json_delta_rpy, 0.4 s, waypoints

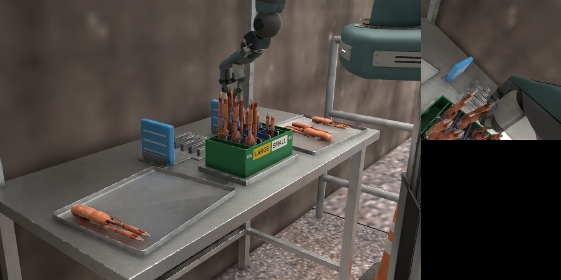R 430 -263 224, -1 -6 -100, 84 -54 2, 14, tips 16 26 124, 16 66 125, 7 45 63. Base. Camera 242 1052 522, 18 -93 -32, -98 -19 0

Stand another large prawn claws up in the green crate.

{"arm": {"position": {"x": -0.9, "y": -2.3, "z": -3.6}, "grip": 0.00, "thumb": {"thumb_x": 0.9, "thumb_y": 9.9, "thumb_z": -2.5}, "index": {"index_x": 0.7, "index_y": -9.6, "index_z": -3.1}, "middle": {"middle_x": 0.0, "middle_y": 0.1, "middle_z": 0.0}}, "base": {"forward": 0.1, "left": 0.0, "turn_left": 0.0}}
